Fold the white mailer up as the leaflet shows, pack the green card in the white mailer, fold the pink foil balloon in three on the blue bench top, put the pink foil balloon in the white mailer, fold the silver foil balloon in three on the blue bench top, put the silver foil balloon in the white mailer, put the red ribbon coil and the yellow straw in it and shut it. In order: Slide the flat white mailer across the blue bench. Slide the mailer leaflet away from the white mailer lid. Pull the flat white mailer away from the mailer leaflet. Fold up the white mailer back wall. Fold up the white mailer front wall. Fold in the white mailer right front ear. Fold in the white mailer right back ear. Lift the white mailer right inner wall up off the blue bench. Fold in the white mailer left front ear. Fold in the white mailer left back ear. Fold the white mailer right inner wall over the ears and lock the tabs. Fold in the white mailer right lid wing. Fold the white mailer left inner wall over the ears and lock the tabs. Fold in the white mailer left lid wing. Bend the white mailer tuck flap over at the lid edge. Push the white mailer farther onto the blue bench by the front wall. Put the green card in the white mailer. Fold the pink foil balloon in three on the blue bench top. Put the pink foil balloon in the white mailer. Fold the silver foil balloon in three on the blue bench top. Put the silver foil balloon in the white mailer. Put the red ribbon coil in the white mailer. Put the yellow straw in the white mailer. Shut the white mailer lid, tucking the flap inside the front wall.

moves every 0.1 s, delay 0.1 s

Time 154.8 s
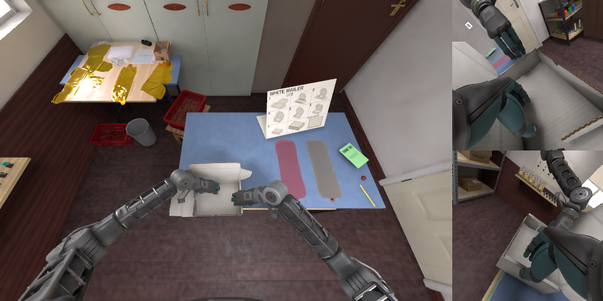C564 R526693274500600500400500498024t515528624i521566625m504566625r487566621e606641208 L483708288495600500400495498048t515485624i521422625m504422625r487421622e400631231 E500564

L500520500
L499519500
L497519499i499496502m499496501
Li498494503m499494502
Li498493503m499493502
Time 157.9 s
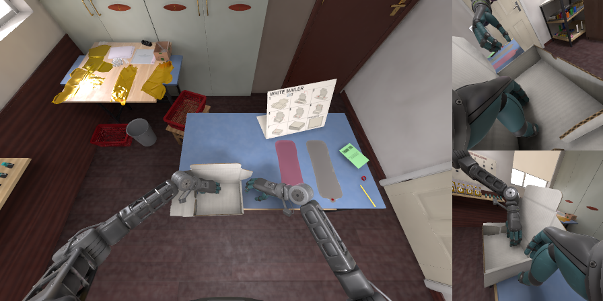C564 R538684283464592483427483566040t515520624i521574625m504575626r487575621e606640194 L484711289499600501400499498051t515485624i518417625m505421625r487421622e403633230 E500564

R509498506493517507500e488503487 Li501498501m498498502
R509498505493516507500e489502488
R510499505493516506500 Li501499501
R509499505493516506500 Li502499501
R509499505493516506500 Li502499500
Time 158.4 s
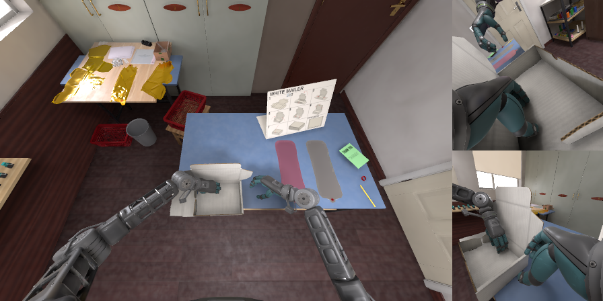C564 R542682287448584485452486587040t515520624i521574625m504575626r487575621e601641187 L485711290500600501400500498049t515484624i519419626m504422626r487421622e403633231 E500564

R509498505493517507500 Li502500500
R509499505493517507500 Li503501500m499497501
R508499504493516507500
R508499504493516506500 Li503501501
R506499509494514507500t500501500i500499500m500499500r500499500 Li502502501
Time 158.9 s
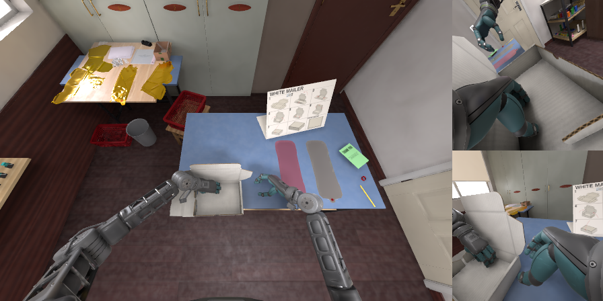C564 R545681291434575492482494598040t515520624i521574625m504575626r487575621e595642182 L485711290499600501400499497049t515484624i521419625m504422625r487421622e403633231 E500564

R504500517495512510500
R502501528496508513500e487511522 Li502503501
R499503538498503516500e489513538 Li502504501m500497502
R497503535500501514500
R499502517500500507500 Lm500496501
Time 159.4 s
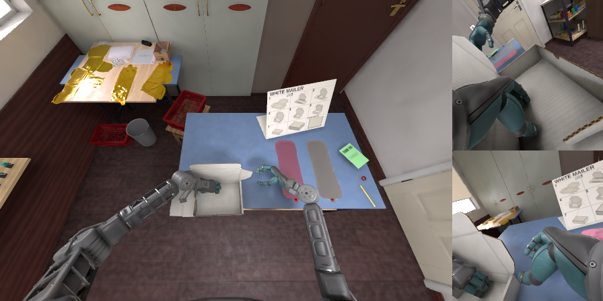C564 R546680306418558498497500600038t515520624i521573625m504574626r487574621e588646190 L485711290499600501400499497049t515484624i522419626m504422626r487421622e403633231 E500564

R500502501 Li501505500
hold
Lm500496501
Li500506500
R499501497
R498502496
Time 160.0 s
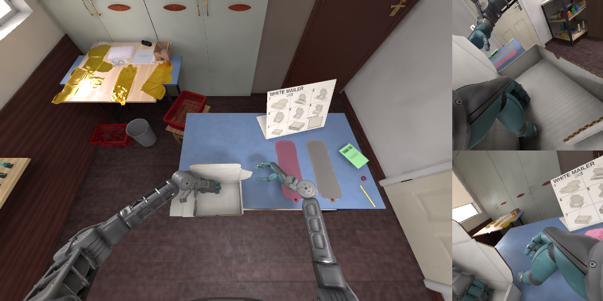C564 R546680308417555498497500600038t515520624i521573625m504574626r487574621e587647195 L485711290499600501400499497048t515484624i522420625m504422625r487421622e403633231 E500564

R498503495 Li500507501
hold
hold
R499501501500500501500 Li500508500m500495501
R495503516500500507500e503502520
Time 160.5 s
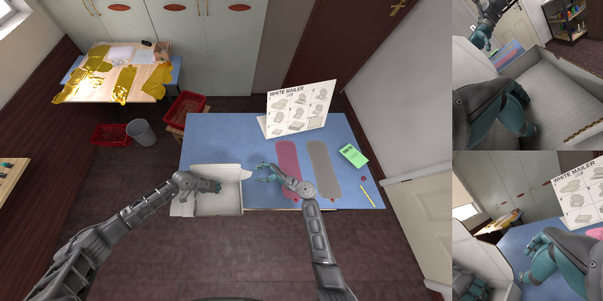C564 R545681307417555498498500600038t515520624i521573625m504574626r487574621e587647194 L485711290499600501400499497048t515484624i521420626m504422625r487421622e403633231 E500564

R490504530500500513500e503502535
R480506523500500511500e498502527
R469508503499500505500e498501508 Li500508500m500496501
R470508486e498500492
R480504479e497500483
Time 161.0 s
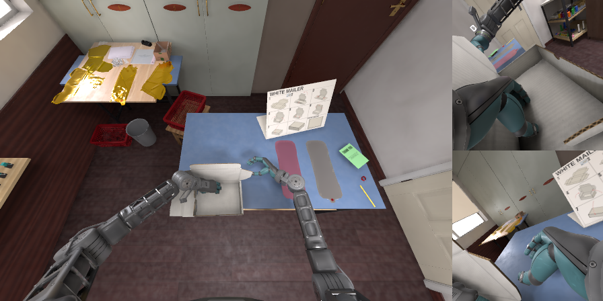C564 R535683315410543497497500600038t515520624i521573625m504574626r487574621e587648204 L485711290499600501400499497049t515484624i521421625m504421625r487421622e403633231 E500564

R490503476e498499479
R494502476500500501500e500498479
R495502478t500497500
R494502481t500492501 Li501508500
R492501484t500489501 Li501509500
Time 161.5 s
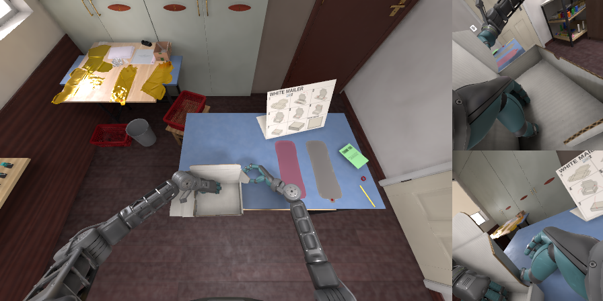C564 R531684306409542498498500600029t515529623i521573625m504574626r487574621e586647195 L485711290499600500400499497048t515484624i521421625m504421625r487421622e403633231 E500564

R489501486t501488502i500498500m500498500r500498500
R487502488500498500500t501487502
R486502491500497500500t501496502i500496500m500495500r500496500
R486501493500495500500t501502500i500499500m500499499r500496500
R485500495500493500500t502514498i500495499m500497499 Li500509500m500497501
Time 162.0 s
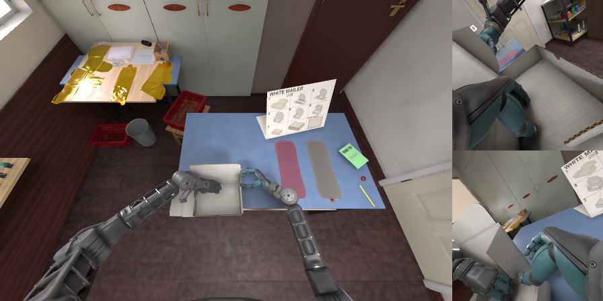C564 R526684301410542495495499600035t514521625i521571625m504570626r487571621e585647191 L485711290499600501400499497048t515484624i521421625m504421625r487421622e403633231 E500564

R485501497500491500500t502516496i500492498m500497498r500496500
R485501498499490500500t502516496m500495499
R486501498499492500500t502513497i500490498m500494499r500497500
R487501497499494501500i500490498
R488501497500496501500t502509498i500489498m500495499r501497499
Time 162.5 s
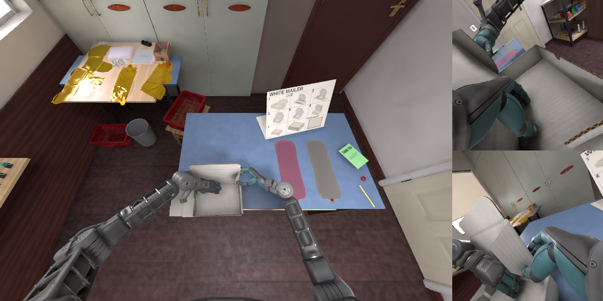C564 R520684301411543483481500598019t514535622i521569625m504568624r487567621e586648198 L485711290499600500400499497047t515484624i521422625m504422625r487421622e403633231 E500564

R489501497t502510497i500488498m500494499r501497499
Rt502510497i500488498m500494499r500498500
R494501496499500500500t503511496i500488497m501494498
R495501497499501500500t503512496i500487497m501494499
R496501497500502501500t503513495i500487496m501494498r500498500
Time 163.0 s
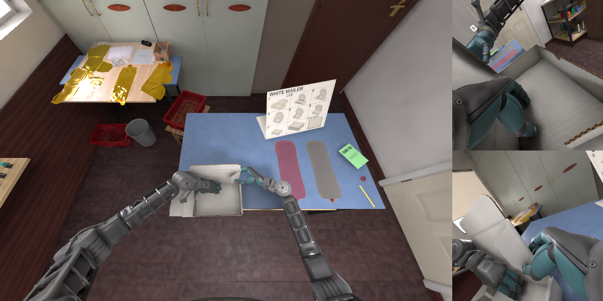C564 R518684302411543482480500598010t515539621i521565624m504564624r487564621e585648200 L486711290499600500400499497047t515484624i521422625m504422625r487421622e403633231 E500564

R497501497500502501500i499487497m500494499
R498501497499502500500t501512495i499486496m500494498r500498500
Rt501512495m500493498r500498500 Li500507501m500496502
R498501496t501512495i500486495r500498500
R498501496500500500500i500486495m500493498r500498499
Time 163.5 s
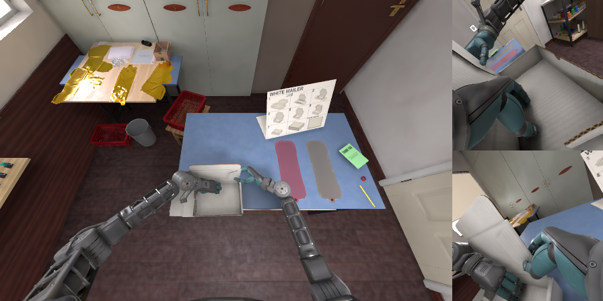C564 R518684303411543486484500599001t516544620i520561624m504560623r488561621e584648199 L486711290500600500400500497047t515484624i521422626m504422626r487421622e403633231 E500564

Rt501512495r500498499 Lm500496501
Rt501513495i499486495 Li501507500
Rt501510496i500489496m500495498
R499501496t500503498i500496499m500498499 Li501507499
R500501497t500499500i500501500m500501500r500502500 Li500506499m500496500
R500501498t500497500i500503500m500503500r500504500
R501501498
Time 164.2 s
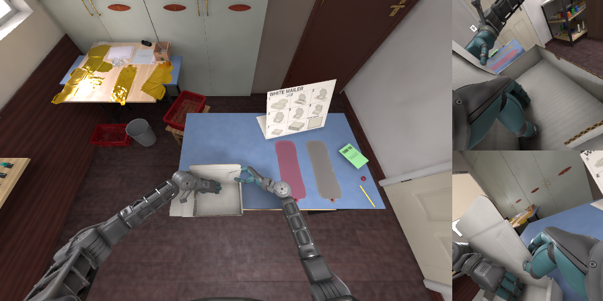C564 R518684303411543486484500599003t515543621i521561624m504560624r488560620e584648199 L485711290500600501400500497048t515484624i521422625m504421625r487421622e403633231 E500564

R501501499
R503501500t500493500i500505500m500505500r500505501 Lm500497501
R510499500500503500500t499480502i500514500m501514500r500512501
R519496498500506500500t499476502i500516500r500512501
R524495496500507500500t500477502i500508501m500508501r500509501 Lm500498501
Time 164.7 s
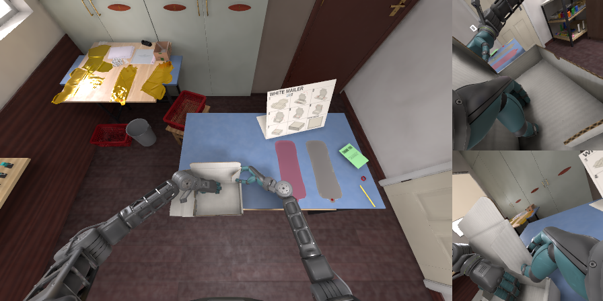C564 R521684303410543487485500599022t515532622i521569625m504568624r487568621e585648199 L485711290499600500400499497048t515484624i521421625m504421625r487421622e403633231 E500564

R526494495500507500500t500492501i500500501
R530493493500506500500t500501501
R533493490500504500500t500503500i501500500m500502500r500503500 L492514493i501508501
R530494487501500498500t500501500i500501500 L492504493
R524495485502496496500 L491491491t500503500i501505501m500496501r500497500
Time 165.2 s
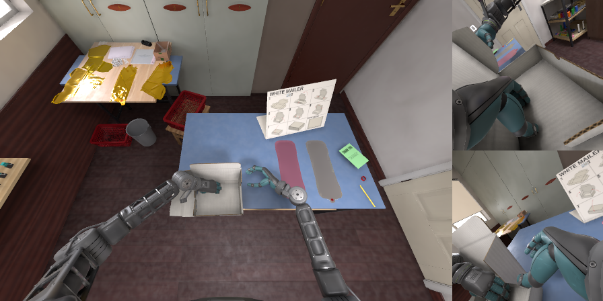C564 R536680302410543497497499600046t515516624i521577626m504576625r487577622e591645190 L485711290499600501400499497049t515484624i521421625m504420625r487421622e403633231 E500564

R512496485503491493500 L489474485
R503497488504488490500 L489459481501500501500i499495500m500500499
R498498490505486488500 L486455477i499493499
R497500489505486488500 L483459475500499499500t500501500i499493499
R498499489505486488500 L474470479500499496500
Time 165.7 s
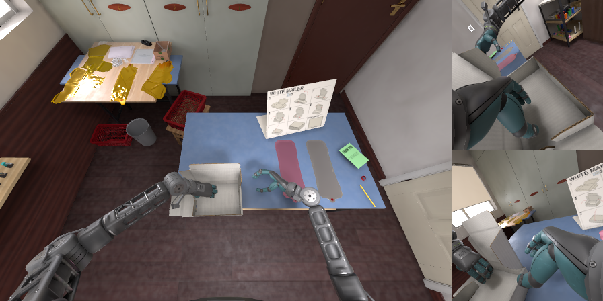C564 R543678294419556486480495598048t515515624i521578626m504578625r487579622e600642189 L479696281495600501400495497051t515487624i521423626m504418625r487418622e392626226 E500564

R498499489505487488500 L463483483500499494500
R497499489505487489500 L453494487500498492500
R497499488505487489500 L448501489500497490500
R497499489505486488500 L446504490500497490500
R497499489505486488500 L447504490500497490500
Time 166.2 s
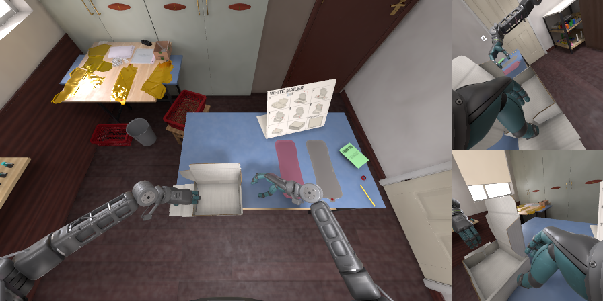C564 R542678288438574475455493589048t515515624i521578626m504578625r487579622e608638193 L460688272508600501400508494054t515488624i521419625m504418625r487418622e374608214 E500564

R497499489505486489500 L451506489501496488500
R497500488505487489500e507497507 L456509487502495487500
R494500489505487489500 L462512485503493486500
R490501490506486490500 L467513485503492485500
R488502492507486491500 L469514484503491484500e507515471
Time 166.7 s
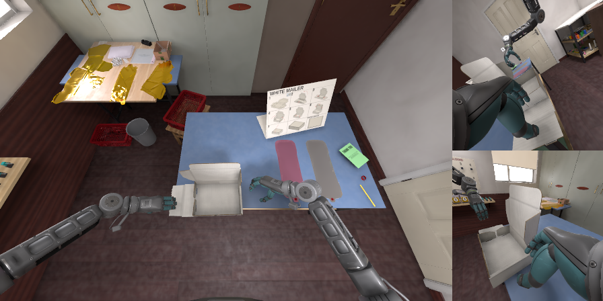C564 R541678281462587470433497574048t515515624i521578626m504578625r487579622e614636198 L435691266529596506406530485054t515488624i521419625m504418625r487418622e367594203 E500564

R485503492508486491500 L470515484504491484500e515529463
R481505493509486492500 L469516481504491484500e521535461
R478506494509486494500 L471515483503491485500e524535468
R476505496509486494500 L482510489502494491500e517522482
R476506496510485494500
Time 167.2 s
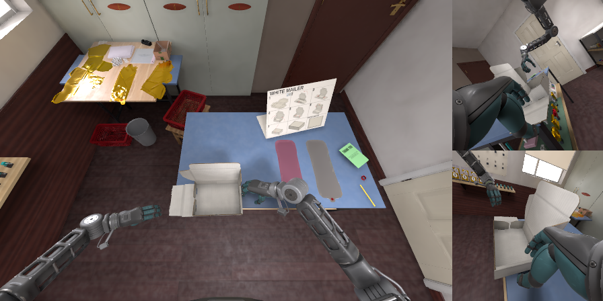C564 R533680278483596477416498554048t515515624i521578626m504578625r487579622e613637204 L419698257553582519422557474054t515488624i521419625m504418625r487418622e376607186 E500564

R476506496510485494500
R476506495509486494500
R476506495509486495500
R475509496509486495500
R474516500507488495500
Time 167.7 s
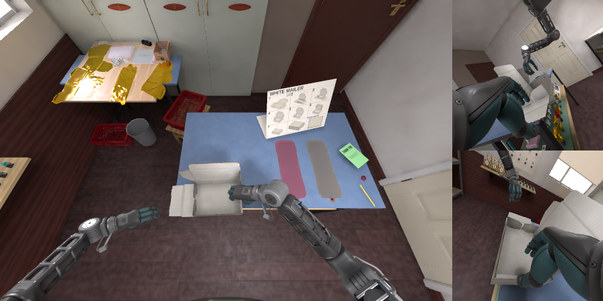C564 R521684276499600492404501529048t515515624i521578626m504578625r487579622e607640211 L418700256555581520424559473054t515488624i521419625m504418625r487418622e377610185 E500564

R473525504504491496500
R476532506502495498500
R481536506501497499500
R489536503e483507501
R495534501
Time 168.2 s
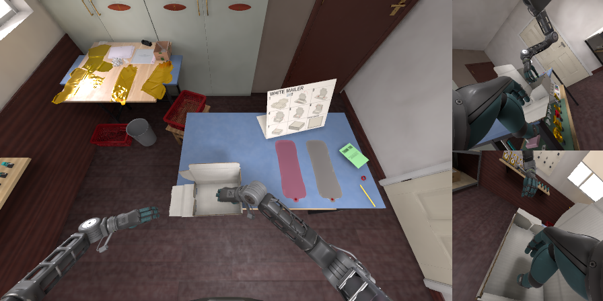C564 R509698278505600500401506515048t515515624i521578626m504578625r487579622e596644217 L418699257555581520424559473054t515488624i521419625m504418625r487418622e377609185 E500564

R499531500
R500527500
R500522500
R500519499i500501500
R504519498i500505501
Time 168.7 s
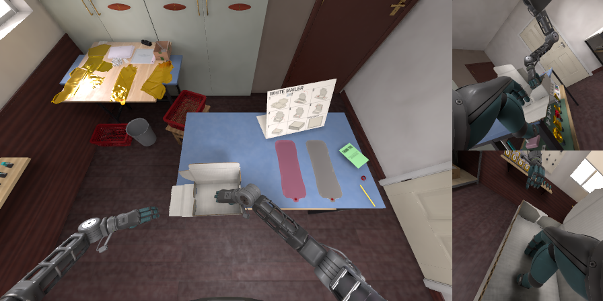C564 R506712278504600500401504514045t515515624i521574625m504577625r487579622e592646217 L418699257555581520424559473054t515488624i521419625m504418625r487418622e377609185 E500564

Ri499508502m500504502
Ri499510502m500505502
Ri499512502m500506502
Rt500501501i498513503m500506503
Ri498514502m500507503
Ri498515502m500507503 L499499500
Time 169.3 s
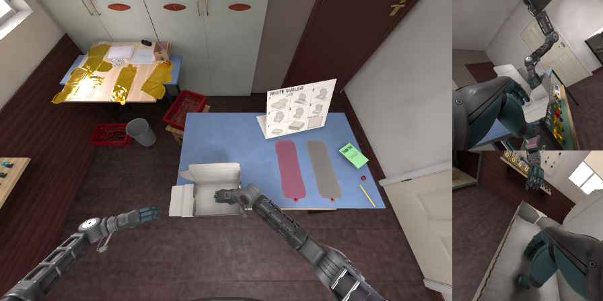C564 R506712278502600500401502514043t515516624i522572624m504575624r487579622e591646217 L418700257555581520424559473054t515488624i521419625m504418625r487418622e377610185 E500564

Ri498516502m500508503 L498499500
Ri498517502
Rt499499500i497518501m499508502
Rt499498500i497519501m499509503
Ri497520501
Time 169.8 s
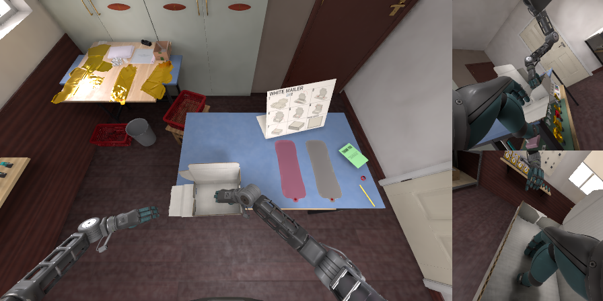C564 R506712278502600500401502514043t515517625i521573625m504577625r487579622e592646217 L418699257555581520424559473054t515488624i521419625m504418625r487418622e377609185 E500564

Rt499497500i497521501 Le504504496
Rm500509503 Le511512489
Rt499496500i497522500 Le517518485
Ri497523500 Le520520484
Ri497524500m500509503 Le522521486
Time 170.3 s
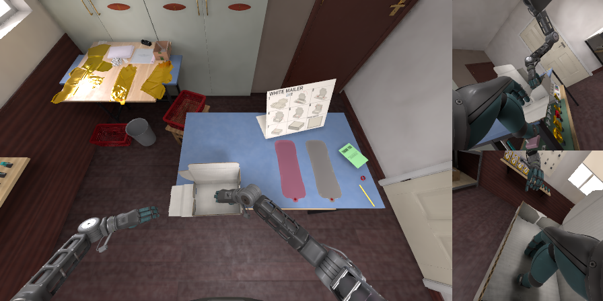C564 R506712278501600500401501514046t514515624i521575625m504578625r487579622e592646217 L418699257555581520424559473054t515488624i521419625m504418625r487418622e381614181 E500564

Rt500498500 Le524522487
Ri498520499m500509502 Le526523490
Rt501501500i499512499 Le528522492
Rt501510499i501505499m500499500r500501500 Le524518495
Rt502522496i501493500m500493499 L498500498
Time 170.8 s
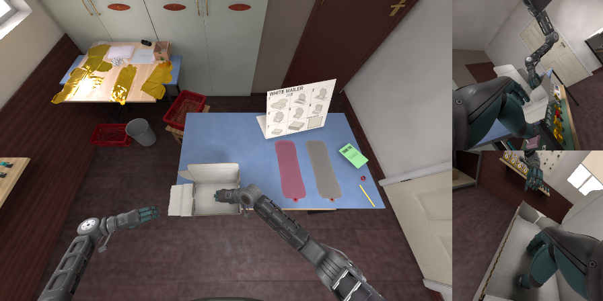C564 R506712279501600501401500514055t514515624i519589626m504581625r487579622e592646216 L418699257555581521424559473054t515488624i521419625m504418625r487418622e394626175 E500564

Rt503533492i501484499m500489498
Rt503531491i501483499m500488498
Rt499483503i501493500m500503501r500499500
Ri502495501m500507502
Ri502494501
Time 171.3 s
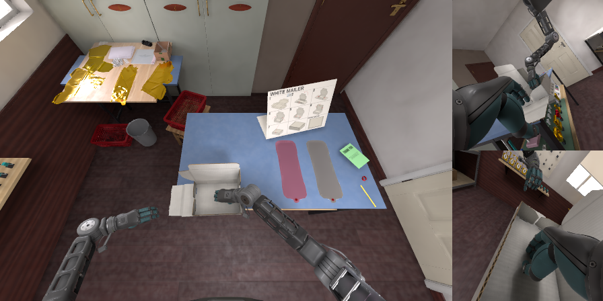C564 R505712279500600501401500515029t516534621i520582624m504573624r487579622e592646216 L418699257555581520424559473054t515488624i521419625m504418625r487418622e398628174 E500564

Rt499484502i502492501
Rt499485501i502491501m499504501 L499512494500498498500
R509517493t499485501i501491501m499505501 L495532487502495494500
R510517492t498487501i501491501 L497546486503494492500
Rt499491501i501490501m500504501 L501550491503495493500
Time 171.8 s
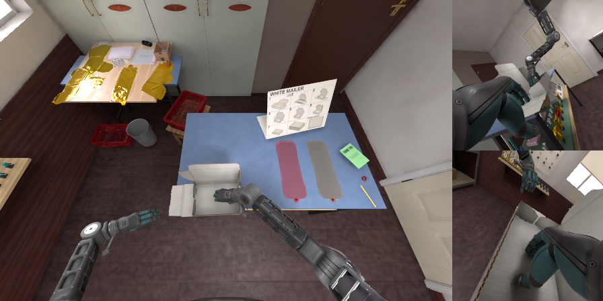C564 R505712280501600501401500515051t515514624i521582625m504578625r487579622e592646217 L416708254558577525428563471054t515488624i521419625m504418625r487418622e400630176 E500564

L507547500502497495500
Rt500498500i501488500 L513542505501499497500
Rt500501500i501487500 L522529506500500498500
Rt500503500i500487499 L530513503
Rt500504500i500486499m500501500 L529496500
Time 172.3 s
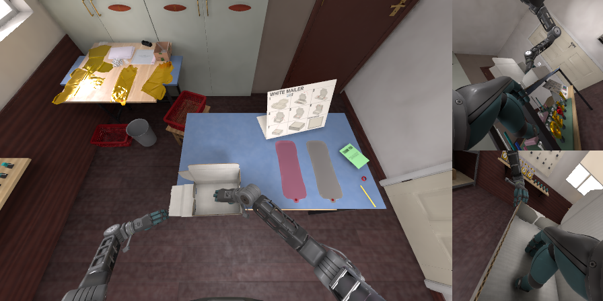C564 R505712280500600501401500515057t515508625i522582626m504580626r487579622e592646216 L423727257564571530435570471054t515488624i521419625m504418625r487418622e409641196 E500564

Rt500505500 L521478498500500499500
Rt500507500i500485499m500500501 L518466500501502499500e498491465
Rt500507500 L521460502500505500500e493488468
Rt500508499i500484498m500499500 L526463507499509503500
Rt501508499 L530471513498512505500m500499501
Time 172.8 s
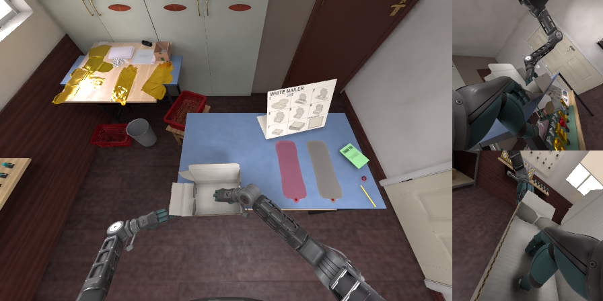C564 R505712280500600501401500515054t514511625i521581626m504580626r487579622e592646217 L435712258565572526433570474054t515488624i521419625m504419625r487418622e410639182 E500564

Ri500484498m500499500 L525481513498511505500
Rt501505500 L514492506
Ri500484498 L505499499m500499500
Ri500484498
Ri500483498
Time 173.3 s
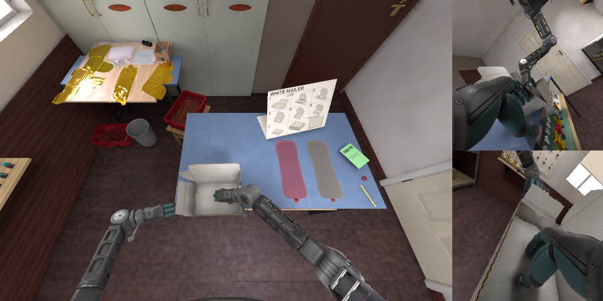C564 R505712279500600501401500515047t515517624i521579625m504579625r487579622e592646217 L442705263563576517427565481054t515488624i521419625m504419626r487418622e407637181 E500564

Rt501502500
Rt501501501
Rm501499501 L504502497m500499499
Rt501500501i500491499 L505503497
Ri500502500m501497501
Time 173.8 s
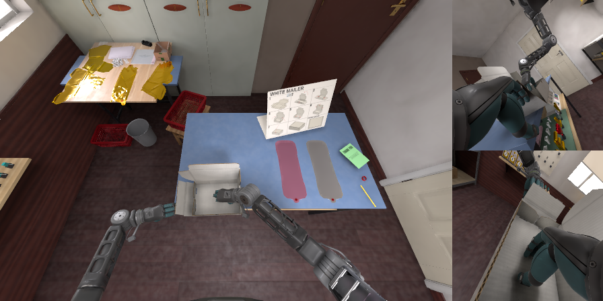C564 R505712279502600501401502515039t515519624i521565624m504581625r487579622e591646217 L443706263563576517427566481054t515488624i521419625m504419625r487418622e407637181 E500564

Rt501497501i500511502m501495502
Rt500496501i500512502
Rt500495500i500511501m500494502
Rt500494500i500512501 L505496502500503501500
Rt500493500i500513501m500493502 L515487513500508502500m501499501
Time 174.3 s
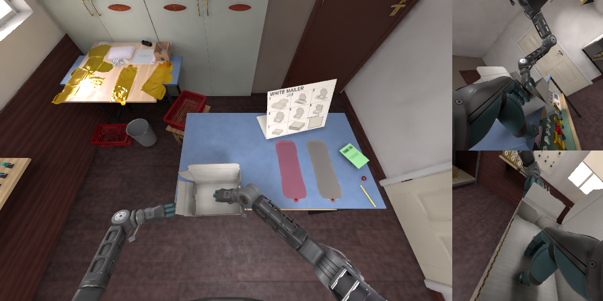C564 R505712280502600502401502515042t515519625i521571624m504581625r487579622e591646217 L443706263563576517427565481054t515488624i521419625m504419625r487418622e408637181 E500564

Rt500493500i500512501 L524479522499511502500
Rt501493500i500512501 L527476522499512502500
Rm501493501 L527479515499510504500
Ri501510501 L528486508499506507500m499498500
Rt500498500i501510501m501492501 L529495503499503509500
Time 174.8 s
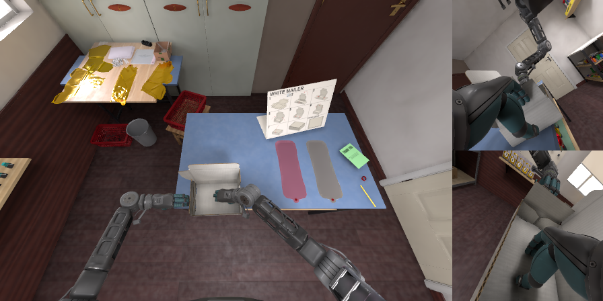C564 R505712279501600502401501515051t516513624i521577625m504581625r487579622e592646216 L455695272560580505421561495054t515488624i521419625m505419626r487418622e405638190 E500564

L528503501499501512500
Rt499499500m501491501 L525508500499500514500
Rt499500500i500511501 L517511498499499516500i500495501
L510513497499499516500t500498500i500501501m500500501r500503500
Rt500502501 L507514497499500516500t500492499i500506500m500502500
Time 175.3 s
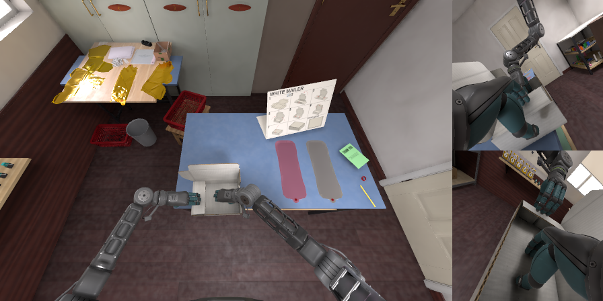C564 R505712279501600502401500515051t515512624i521578625m505578625r487579622e592646216 L465698273539592502408539495054t515488624i521418626m504419625r487418622e404638192 E500564

Rt500503500 L506512498500500514500t501485498i500511499m500505500
Rt500503500 L503507498500500508500t501481497i500512498m500506499r500505500
Rt500503500m500492500 Lt500504501i500498500m500501500r500501500
L499502498i500496500
Rt500502500 Lt499513502i500495501m500498501r500498500
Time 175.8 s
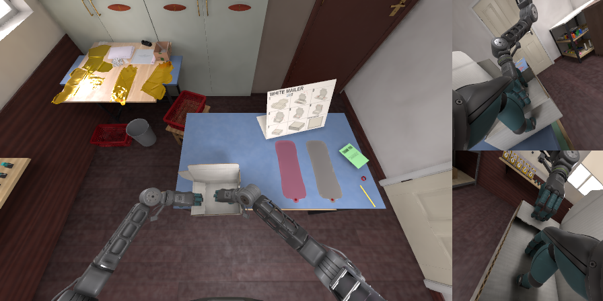C564 R505712279501600502401500514049t515514625i521579625m504579626r487579622e592646217 L466701273524597502403524495038t516476624i521425625m504423625r487423622e403638193 E500564

Rm500492500 Lt500505500i500496500
Rt500503500i501509500 L501504498500500503500t500496499i500501500r500505500
L502508497499500508500t500489499i500506500m500502500
L502512497499500512500t500490499i500506500
L502514497499500513500
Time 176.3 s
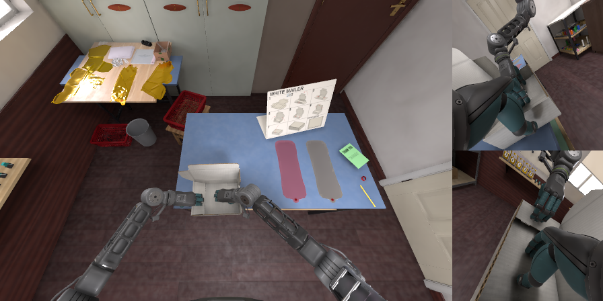C564 R505712279501600501401501514048t515515625i521580625m504577625r487579622e592646217 L467703273517599501402517495041t515478624i521423625m504421625r487426622e403638194 E500564

Rm499495501 L502515497499500512500
L501514498499500510500t500497500i500504500m500503500
Ri501507501m499496500 L499512497499500507500
Lt500497500i500505500m500503500
L499503498t500497499i500505499m500503499r500501500
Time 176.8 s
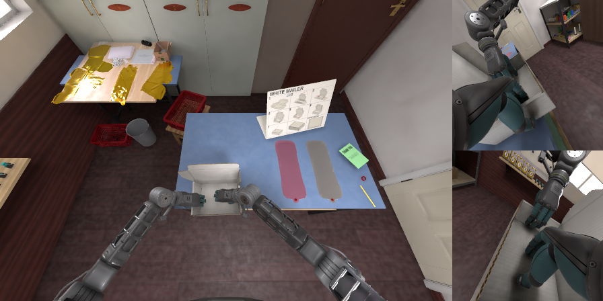C564 R505712279501600501401501514048t515515625i521580625m504576625r487579622e592646217 L467709273500600500400500494032t515472624i521426626m504425625r487427622e404639197 E500564

Rt500502499i501506501m500498500 Li500505499
L499501498t500497499m500503499
Ri501505501m500500501 Lt500496499i500504499r500501500
Rt500499500i501504501 Lt500495499i500505499m500502500
Rm501501501 L498500498t500494499m500502500r500502500
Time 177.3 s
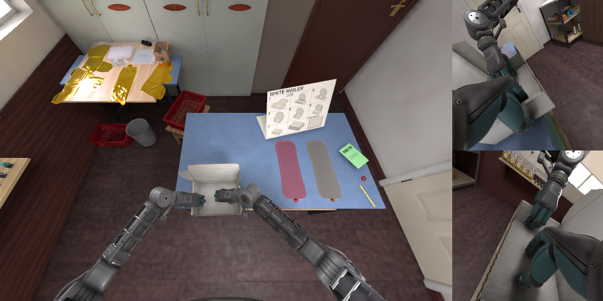C564 R506712279501600501401501515045t515517624i521580625m503575625r487579622e592646217 L467710273500600500400500494028t515471623i521429625m504428624r487428622e404639197 E500564

Rt500498501 Lt501493499i500506499m500502500
Rt500498501i501503502m501502501 L498500498t501492499i500507499m500503500
Rt500497501m500503501 Lt501492498i500508499m500504499r501502500
Lt501491497i500509498m500505499
Ri501502501m500504500 L499500498t501489497i500510498m500506499r500502500
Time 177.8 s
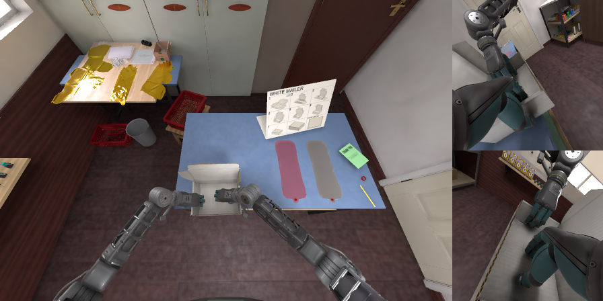C564 R506712279501600501401500515047t515516625i521580626m504576626r487579622e592646217 L466709273500600500400500494023t516468623i521430625m504429625r488430622e404639197 E500564

Rt500498500 L498500498t501488497r500502499
Rm500503500 Lt501487496i499510498r500503499
Ri501501500m500501500 L498500498t501485495i499511497m500506498
Rm500499500 Lt501484495i499513497m500507498r500502500
L497500498
Ri501500501 Lt501483494i500514497m501508498
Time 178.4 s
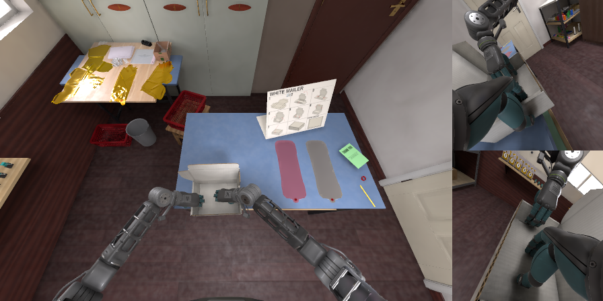C564 R506712279501600501401501515050t515515625i521580626m504579625r487579622e592646217 L466709273500600500400500495021t516467623i521431625m504430625r488431621e404639197 E500564

Rt500499500i501500501 Lt502482493i500515496m501509497r500503499
Ri501499501 Lt502481493i500516496r500504499
Lt502480492i499517495
Rm500499500
Lt502478491i499517495m500510497
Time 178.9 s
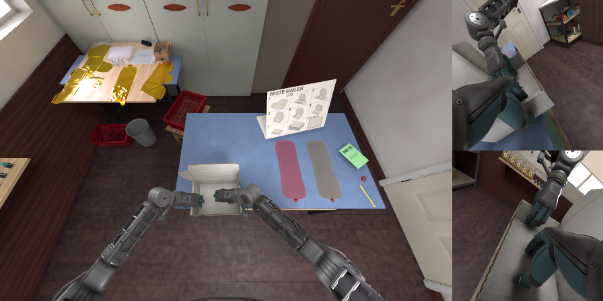C564 R505712279501600501401501515050t515515624i521580625m504579625r487579622e592646217 L465709273500600500400500495020t516466623i521431625m504431625r487432621e404638197 E500564

Ri500498501m499498500
Lt502475490i499519494m500511496r501504499
L498498498t503474489i499520494
Rm500499500 L498497498
Rt500501499 L499496498t503475489i500519494m501511497r500503499
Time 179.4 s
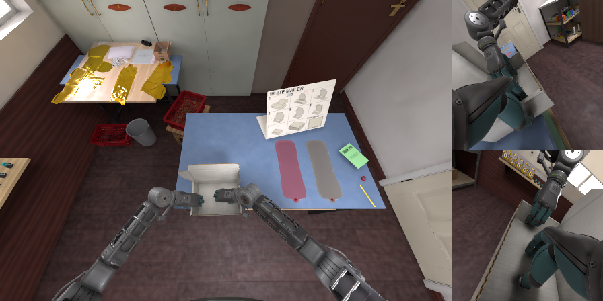C564 R505712279501600501401500515049t515514624i521579626m503578625r487579622e592646217 L465709273500600500400500495016t515464623i520433625m504433624r488433621e404638197 E500564

Ri501498500m501500500
hold
Rt500501500m501501500 L502496499t503476489i499514495m500507498r500501500
Rm500502501
Rt500501501 Lm500506498
